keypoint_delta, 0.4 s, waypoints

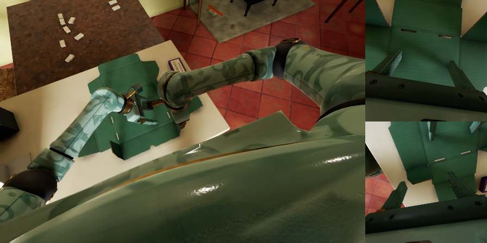R -27 527 245, -6 99 11, -41 -13 90, 88. L -139 610 303, 55 81 20, 34 0 -94, 99. Base. Camera 628, 0 92 39, 100 0 0

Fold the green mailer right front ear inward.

R503554494503499496502504496 L502515498496505496493503505 B500500500
